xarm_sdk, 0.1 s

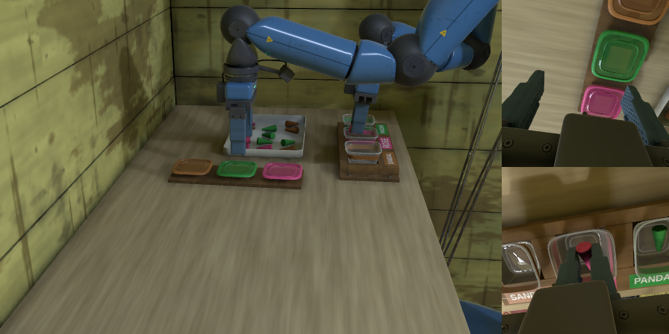R 360 -20 63, 12 -1 -99, 2 -100 1, 16. L 599 215 107, 0 0 -100, 0 -100 0, 94. Base. Camera 444 1363 520, 11 -92 -38, -99 -12 -1
right.set_servo_cartesian([360.1, -20.0, 63.1, 179.5, -7.0, 1.3])
right.set_gripper_position(143)
left.set_servo_cartesian([599.2, 215.3, 107.3, 179.8, 0.0, -0.3])
left.set_gripper_position(849)
base.move(0.0, 0.0, 0.0)

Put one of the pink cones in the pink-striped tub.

right.set_servo_cartesian([357.1, -19.3, 34.2, 179.8, -6.8, 0.8])
right.set_gripper_position(126)
left.set_servo_cartesian([600.0, 215.2, 106.7, 179.8, 0.1, -0.3])
base.move(0.1, -0.1, 0.0)
